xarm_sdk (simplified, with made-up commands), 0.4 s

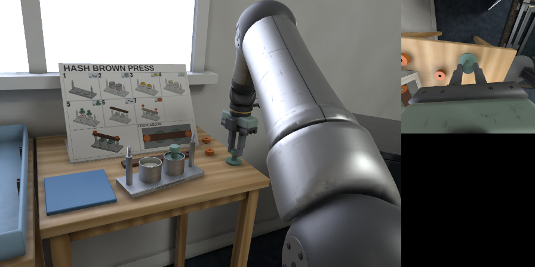R 638 -309 43, 0 0 -100, -98 -20 0, 26. Base. Camera -62 213 421, 82 -46 -36, -46 -88 8
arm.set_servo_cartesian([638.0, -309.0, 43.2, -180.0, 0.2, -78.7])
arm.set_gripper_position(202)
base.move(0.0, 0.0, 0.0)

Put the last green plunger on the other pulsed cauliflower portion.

arm.set_servo_cartesian([637.3, -301.9, 77.6, -180.0, 0.2, -78.6])
arm.set_gripper_position(0)
